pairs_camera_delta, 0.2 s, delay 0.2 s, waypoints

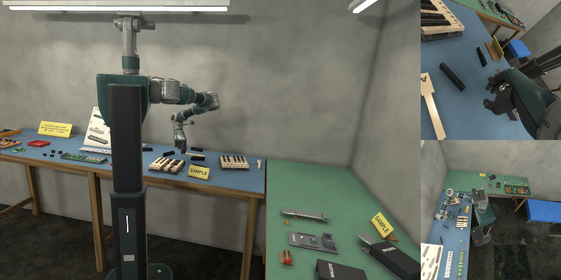R -183 73 1580, -5 96 28, 34 28 -90, 20, tips 15 29 124, 24 65 125, 6 64 125, -10 40 66, -22 39 59. Base. Camera 590, 5 -96 -28

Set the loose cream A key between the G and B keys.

position x=+55 y=-15 z=+60 rotation rx=-1.3 ry=+25.5 rz=+7.5 grip=+1 thumb thumb_x=+0 thumb_y=+0 thumb_z=+0 index index_x=+0 index_y=+1 index_z=+0 middle middle_x=+0 middle_y=+0 middle_z=+0 ring ring_x=+0 ring_y=+0 ring_z=+1 little little_x=+0 little_y=+1 little_z=+1 | base forward=+0 left=+0 turn_left=+0.1
